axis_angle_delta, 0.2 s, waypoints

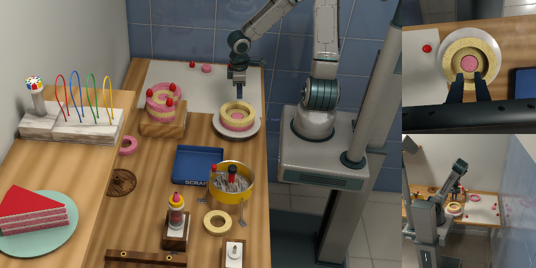R 346 -86 1025, -10 -1 -100, -9 100 0, 18. Base. Camera 295 1381 2095, 10 -74 -66, -99 -16 3

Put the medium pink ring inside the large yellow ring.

position: 0.5 -0.1 0.7; rotation: -0.41 -0.90 -0.16 1.5
base: 0.0 0.0 0.0
